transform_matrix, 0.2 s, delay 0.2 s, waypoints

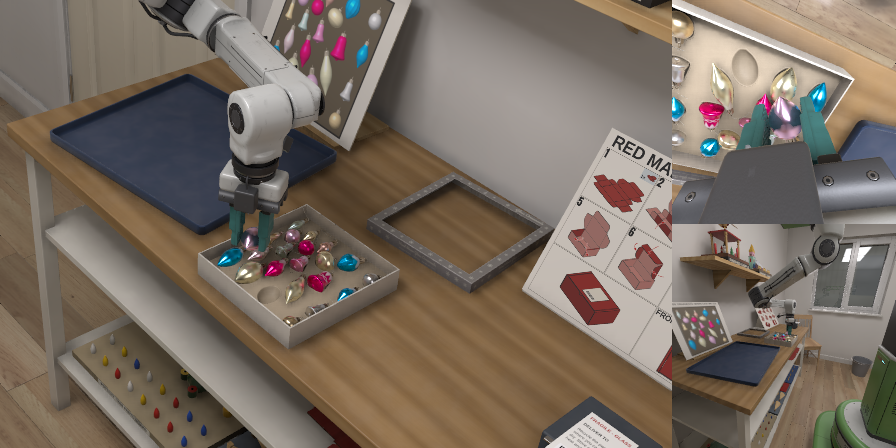R 546 -267 97, -1 1 -100, -55 84 1, 33. Base. Camera -292 -1285 1087, 57 57 -59, 74 -66 9
matrix: -0.836 -0.549 -0.006 0.546 -0.549 0.836 0.007 -0.267 0.001 0.009 -1.000 0.097; gripper: 0.033
base: 0.000 0.000 0.000

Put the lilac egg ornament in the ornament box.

matrix: -0.951 -0.310 0.001 0.535 -0.310 0.951 -0.001 -0.322 0.000 -0.002 -1.000 0.087; gripper: 0.031
base: 0.000 0.000 -0.001
